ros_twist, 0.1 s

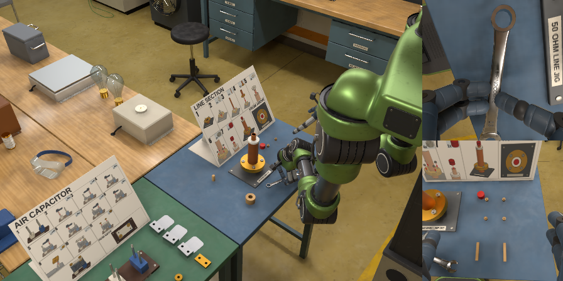R 472 -320 1082, 63 6 -77, 9 -100 0, 126, tips 0 -75 145, 12 74 146, -12 74 147. L 430 -137 908, 1 1 -100, 95 -32 0, 4, tips 0 11 129, 12 -10 131, -12 -10 131. Base. Camera -186 933 2200, 52 -54 -66, -74 -67 -4

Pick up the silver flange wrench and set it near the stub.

right_twist: {linear: {x: 0.000, y: 0.000, z: 0.000}, angular: {x: 0.00, y: 0.00, z: 0.00}}
right_gripper: {position: 0.126}
right_thumb: {thumb_x: 0.000, thumb_y: 0.000, thumb_z: 0.000}
right_index: {index_x: 0.000, index_y: 0.000, index_z: 0.000}
right_middle: {middle_x: 0.000, middle_y: 0.000, middle_z: 0.000}
left_twist: {linear: {x: -0.001, y: -0.005, z: -0.049}, angular: {x: -0.05, y: 0.05, z: -0.01}}
left_gripper: {position: 0.000}
left_thumb: {thumb_x: 0.000, thumb_y: 0.000, thumb_z: 0.000}
left_index: {index_x: 0.000, index_y: 0.000, index_z: 0.000}
left_middle: {middle_x: 0.000, middle_y: 0.000, middle_z: 0.000}
cmd_vel: {linear: {x: 0.000, y: 0.000}, angular: {z: 0.00}}
